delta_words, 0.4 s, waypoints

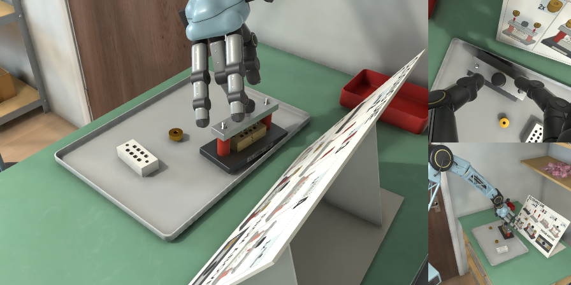R 56 396 652, 37 92 -14, -34 -1 -94, 47, tips 0 -36 176, 30 125 157, 0 34 178, -30 125 157. Camera 538, 0 63 78, 100 0 0

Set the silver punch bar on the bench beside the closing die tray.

R down 5 tipaway 0 close 2t500502500i500500499m500499501r500500500
